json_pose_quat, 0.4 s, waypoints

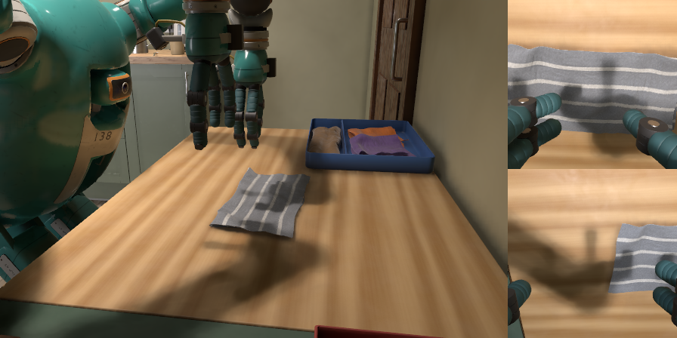R 446 -285 183, 1 0 -100, -1 100 0, 99, tips 0 -59 146, 12 58 147, -12 57 147. L 469 -110 129, 0 0 -100, 5 100 0, 49, tips 0 33 146, 12 -32 147, -12 -33 147. Base. Camera 605 -845 318, -17 93 -32, 98 18 -1
{"right": {"position": [0.446, -0.285, 0.183], "rotation": [0.004, -0.003, 1.000, 0.000], "gripper": 0.099, "thumb": [0.000, -0.059, 0.146], "index": [0.012, 0.058, 0.147], "middle": [-0.012, 0.057, 0.147]}, "left": {"position": [0.469, -0.110, 0.129], "rotation": [0.001, 0.023, 1.000, 0.000], "gripper": 0.049, "thumb": [0.000, 0.033, 0.146], "index": [0.012, -0.032, 0.147], "middle": [-0.012, -0.033, 0.147]}, "base": [0.000, 0.000, 0.000]}

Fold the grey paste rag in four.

{"right": {"rotation": [0.003, -0.004, 1.000, 0.000], "middle": [-0.012, 0.058, 0.147]}, "left": {"position": [0.496, -0.111, 0.035], "rotation": [0.004, 0.038, 0.999, -0.018], "index": [0.012, -0.033, 0.147]}}
